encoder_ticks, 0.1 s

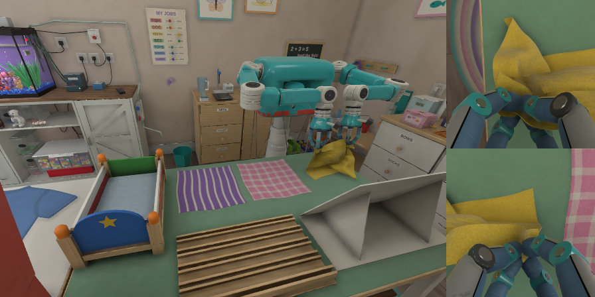R joints 79 37 -68 104 -108 91 36, 465 -91 131, 21 0 -98, -70 -70 -15, 3, tips 0 -6 124, 10 0 123, 0 10 123, -7 0 123. L joints 80 32 -68 101 -109 91 37, 466 60 132, 23 -1 -97, 68 -71 16, 0, tips 0 6 121, 8 0 121, 0 -7 124, -9 0 122. Torso joints 393. Base. Camera 1100 -691 546, -84 23 -50, 25 97 3
2944,2474,1278,3236,818,3084,2463,3,0,-6,124,10,0,123,0,10,123,-7,0,123,2960,2416,1275,3197,803,3087,2469,0,0,6,121,8,0,121,0,-7,124,-9,0,122,393,0,0,2048

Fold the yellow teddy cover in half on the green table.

2969,2481,1302,3241,868,3115,2464,0,0,30,86,-35,0,67,0,-34,68,35,0,68,2985,2421,1298,3199,852,3120,2469,0,0,-25,90,-32,0,72,0,37,66,33,0,70,393,0,0,2048
